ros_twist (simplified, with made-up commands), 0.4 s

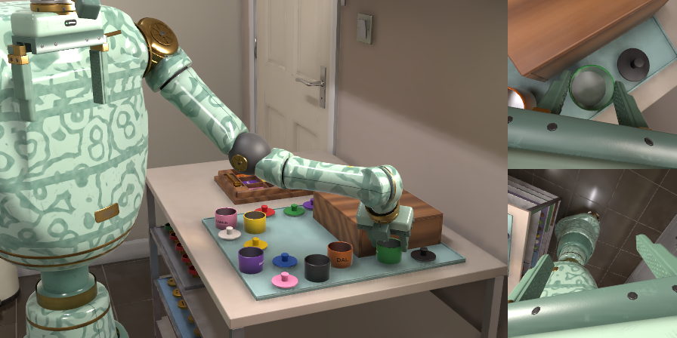R 345 -226 479, -1 0 -100, 0 -100 0, 110. L 533 459 56, -8 55 -83, 99 17 1, 55. Base. Camera 1042 -780 670, -55 77 -32, 82 57 -1

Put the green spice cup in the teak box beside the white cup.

right_twist: {linear: {x: 0.000, y: 0.000, z: 0.000}, angular: {x: 0.00, y: 0.00, z: 0.00}}
right_gripper: {position: 0.110}
left_twist: {linear: {x: -0.024, y: 0.016, z: 0.198}, angular: {x: -0.02, y: 0.01, z: 0.07}}
left_gripper: {position: 0.049}
cmd_vel: {linear: {x: 0.000, y: 0.000}, angular: {z: 0.000}}
